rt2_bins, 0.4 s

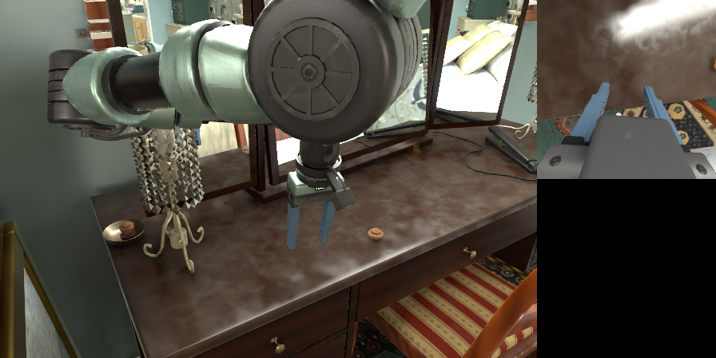R 129 -307 822, 11 -16 -98, -85 -53 0, 49. Camera 31 278 1230, 25 -86 -44, -96 -26 -2

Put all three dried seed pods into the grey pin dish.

0 80 71 124 129 128 128 90
